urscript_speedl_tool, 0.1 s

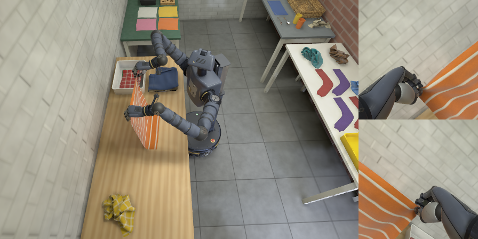R -304 985 974, -50 86 -5, -86 -50 -8, 0, tips 16 49 121, 22 57 125, 4 53 124, -13 51 122, -28 53 109. L -307 985 645, -49 87 5, 86 50 -9, 0, tips 15 -46 122, 22 -58 126, 4 -53 124, -12 -50 122, -27 -52 110. Base. Camera 1423, -1 85 53, 100 1 0

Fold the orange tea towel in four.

speedl(in_tool([-0.008, 0.036, 0.132, 0.00, 0.00, 0.00]), a=5) # right
rq_move(255) # right
set_thumb([0.000, 0.000, 0.000]) # right
set_index([0.000, 0.000, 0.000]) # right
set_middle([0.000, 0.000, 0.000]) # right
set_ring([0.000, 0.000, 0.000]) # right
set_little([0.000, 0.000, 0.000]) # right
speedl(in_tool([-0.014, -0.036, 0.133, 0.00, 0.00, 0.00]), a=5) # left
rq_move(255) # left
set_thumb([0.000, 0.000, 0.000]) # left
set_index([0.000, 0.000, 0.000]) # left
set_middle([0.000, 0.000, 0.000]) # left
set_ring([0.000, 0.000, 0.000]) # left
set_little([0.000, 0.000, 0.000]) # left
set_base([0.000, 0.000, 0.00])
